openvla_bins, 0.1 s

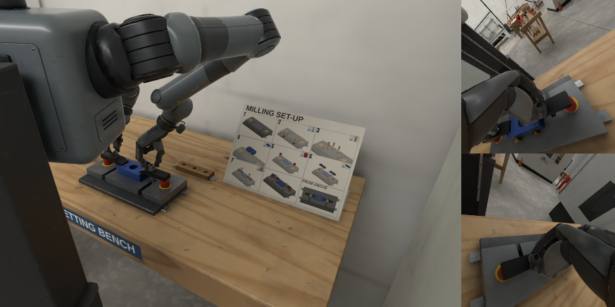R -265 34 1005, -2 87 49, -97 10 -21, 13, tips 16 31 123, 25 64 125, 6 59 125, -14 43 56. L -421 -10 1079, -1 88 48, 36 -44 82, 13, tips 18 -31 123, 25 -59 124, 6 -62 125, -14 -43 56. Base. Camera 637, 2 -87 -49

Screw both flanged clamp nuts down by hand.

128 129 128 129 113 119 45 128 127 128 128 128 128 128 130 128 128 128 128 128 128 128 128 111 119 43 129 129 128 128 127 128 128 128 128 128 128 128 128 128 128
